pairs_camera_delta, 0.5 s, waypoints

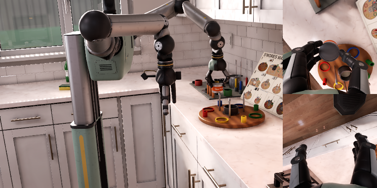R 100 43 1303, 6 96 26, 15 -26 95, 126, tips 0 -75 145, 23 74 147, 0 74 147, -23 74 147. L 413 -56 1821, 11 89 45, 91 8 -40, 51, tips 0 33 144, 23 -28 146, 0 -35 147, -23 -29 146. Base. Camera 573, -7 -96 -26

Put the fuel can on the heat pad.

R: position x=+0 y=+0 z=+0 thumb thumb_x=+0 thumb_y=+0 thumb_z=+0 index index_x=+0 index_y=+0 index_z=+0 middle middle_x=+0 middle_y=+0 middle_z=+0 ring ring_x=+0 ring_y=+0 ring_z=+0 | L: position x=+22 y=+27 z=-89 rotation rx=+2.2 ry=+48.4 rz=+12.9 grip=-14 thumb thumb_x=+0 thumb_y=-13 thumb_z=-2 index index_x=+0 index_y=+3 index_z=-1 middle middle_x=+0 middle_y=+14 middle_z=-2 ring ring_x=+0 ring_y=+3 ring_z=+0 | base forward=+0 left=+0 turn_left=+0.0
